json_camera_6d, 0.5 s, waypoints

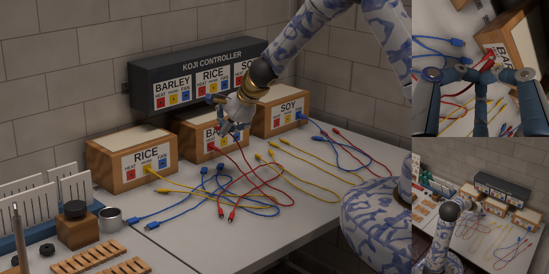R 49 -19 1659, -37 56 74, 41 -62 67, 1, tips 0 -10 132, 5 3 129, -8 6 132. Base. Camera 1548, -1 -92 -38
{"arm": {"position": [0.049, -0.019, 1.659], "rotation": [-0.834, -0.552, -0.002, 0.409, -0.620, 0.670], "gripper": 0.001, "thumb": [0.000, -0.010, 0.132], "index": [0.005, 0.003, 0.129], "middle": [-0.008, 0.006, 0.132]}, "base": [0.000, 0.000, 0.000]}

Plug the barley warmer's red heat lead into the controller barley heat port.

{"arm": {"position": [-0.045, -0.072, 1.596], "rotation": [-0.840, -0.520, -0.155, 0.270, -0.647, 0.713], "gripper": 0.000, "thumb": [0.000, 0.000, 0.125], "index": [-0.005, -0.003, 0.123], "middle": [0.005, -0.003, 0.122]}, "base": [0.000, 0.000, 0.000]}
